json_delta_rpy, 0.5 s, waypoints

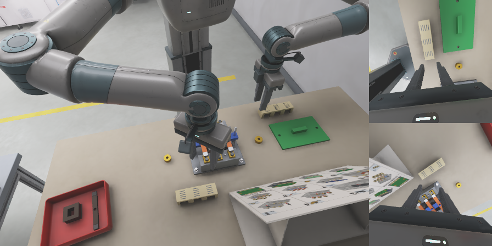R 588 -212 155, -1 1 -100, -79 -62 0, 56. L 407 110 82, 0 0 -100, 98 -17 0, 42. Base. Camera 851 -314 676, -61 15 -78, 34 94 -9

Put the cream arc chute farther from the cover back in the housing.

{"right": {"position": {"x": 38.6, "y": -41.8, "z": -48.6}, "rotation": {"roll": -0.5, "pitch": -0.3, "yaw": -31.5}}, "base": {"forward": 0.1, "left": 0.0, "turn_left": 0.0}}
